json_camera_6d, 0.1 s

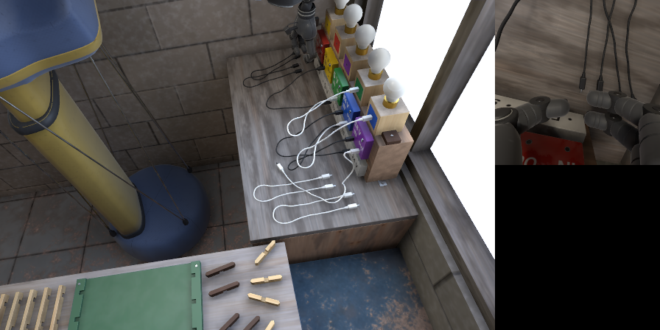R 221 -431 1293, 8 54 84, -34 -77 54, 20, tips 0 -22 159, 15 21 160, -15 20 160. Camera 1683, -10 -58 -81
{"arm": {"position": [0.221, -0.431, 1.293], "rotation": [-0.937, 0.327, -0.121, -0.339, -0.773, 0.536], "gripper": 0.020, "thumb": [0.000, -0.022, 0.159], "index": [0.015, 0.021, 0.160], "middle": [-0.015, 0.020, 0.160]}}

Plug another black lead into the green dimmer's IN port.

{"arm": {"position": [0.221, -0.428, 1.316], "rotation": [-0.931, 0.342, -0.127, -0.350, -0.742, 0.572], "gripper": 0.020, "thumb": [0.000, -0.022, 0.159], "index": [0.015, 0.021, 0.160], "middle": [-0.015, 0.021, 0.160]}}
